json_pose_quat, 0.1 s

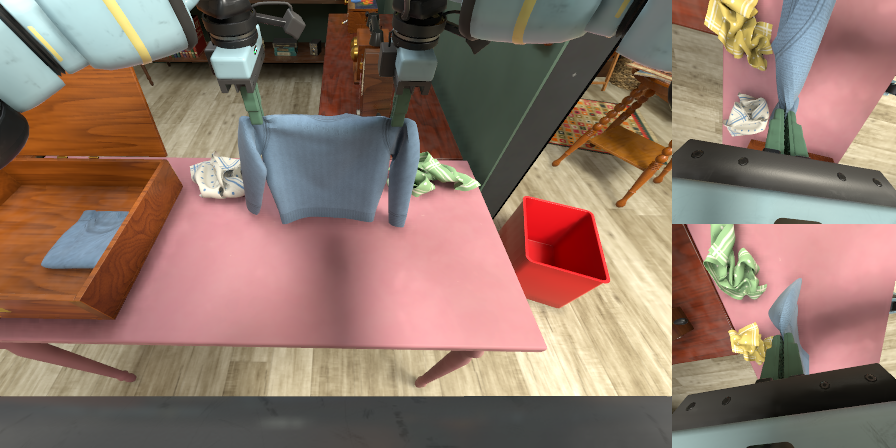R 630 -109 272, 6 1 -100, -100 1 -6, 3. L 635 141 273, 7 0 -100, -100 1 -7, 3. Base. Head 0 52. Camera 183 0 538, 62 0 -79, 0 -100 0
{"right": {"position": [0.630, -0.109, 0.272], "rotation": [0.026, -0.703, 0.710, -0.018], "gripper": 0.003}, "left": {"position": [0.635, 0.141, 0.273], "rotation": [0.024, -0.704, 0.709, -0.026], "gripper": 0.003}, "base": [0.000, 0.000, 0.000], "head": [0.000, 0.908]}

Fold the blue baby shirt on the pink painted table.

{"right": {"position": [0.609, -0.109, 0.262], "rotation": [0.036, -0.703, 0.710, -0.028], "gripper": 0.000}, "left": {"position": [0.615, 0.142, 0.263], "rotation": [0.029, -0.704, 0.709, -0.035], "gripper": 0.000}}
